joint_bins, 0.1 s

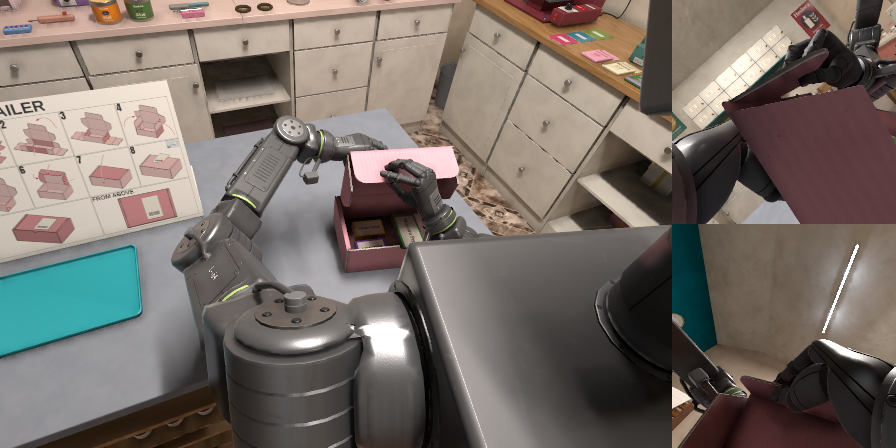R joints 31 30 -68 94 -130 -48 164, 499 25 215, 69 72 4, -6 1 100, 0, tips 11 32 104, 18 40 105, 1 43 105, -10 44 103, -24 44 93. L joints 51 23 -48 63 116 -62 -76, 586 25 146, 5 -56 -83, -8 82 -56, 42, tips 12 -12 105, 18 -66 106, 3 -67 105, -10 -67 102, -23 -69 91. Torso joints 811. Base. Camera -29 213 685, 65 -12 -75, -13 -99 5

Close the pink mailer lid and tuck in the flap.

128 128 129 130 129 129 127 1 126 111 138 129 136 133 126 133 130 127 133 130 126 130 130 128 128 128 127 128 128 128 86 128 124 128 128 132 128 128 132 128 128 132 128 128 132 128 128 128 128 128
